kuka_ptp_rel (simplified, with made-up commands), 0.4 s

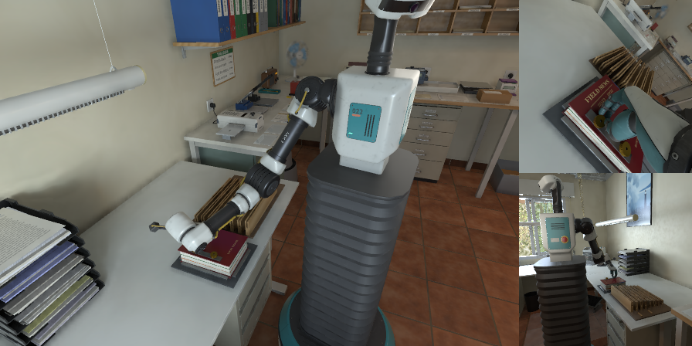R joints 27 18 54 -7 -113 141, 372 -460 93, -1 0 -100, -90 -43 1, 0, tips 5 46 119, 24 60 124, 6 59 124, -10 40 59, -21 40 54. Torso joints 439. Base. Camera 882 179 864, -71 -48 -51, -54 84 -4

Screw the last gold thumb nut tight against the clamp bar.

PTP_REL {A1 -7.11, A2 -1.44, A3 10.09, A4 -7.96, A5 4.66, A6 -14.43}
GRIP(42.4)
SET_thumb({thumb_x 6.3, thumb_y -15.7, thumb_z 1.5})
SET_index({index_x -0.2, index_y 1.9, index_z 0.0})
SET_middle({middle_x 0.5, middle_y 2.3, middle_z 0.1})
SET_ring({ring_x 0.1, ring_y -0.9, ring_z 3.1})
SET_little({little_x -0.5, little_y -0.3, little_z 0.5})
